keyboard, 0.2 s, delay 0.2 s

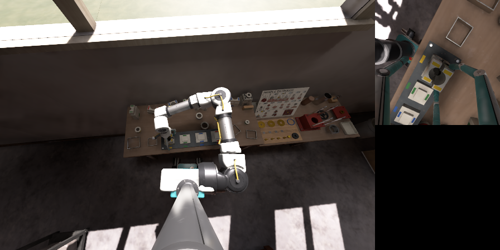R -152 963 262, 0 100 1, -10 -1 99, 106, tips 0 -92 199, 39 19 201, -38 18 202. Base. Camera 1059, 0 93 36, 100 0 0

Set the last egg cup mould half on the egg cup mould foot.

> f4 s1 x15
